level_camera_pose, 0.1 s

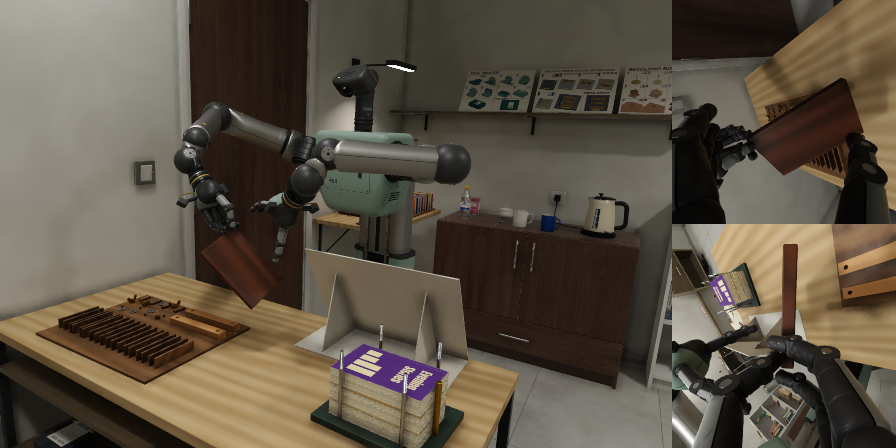R -281 288 1272, 58 74 -35, -49 66 57, 9, tips 0 -10 143, 23 -8 140, 0 17 148, -23 -5 141. L -171 292 1233, -47 69 55, 32 71 -63, 126, tips 0 81 142, 23 -79 143, 0 -79 143, -23 -79 144. Base. Camera 592, 1 21 98, 100 -4 0
R430572568558574465451566557009t500500500i500500500m500500500r500500500 L457573558453569555532571437126t500500500i500500500m500500500r500500500 B500500500

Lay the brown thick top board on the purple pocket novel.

R430572568559573465450566556000t500517490m500471487r500501499 L453577562452568555531572438126m500500501
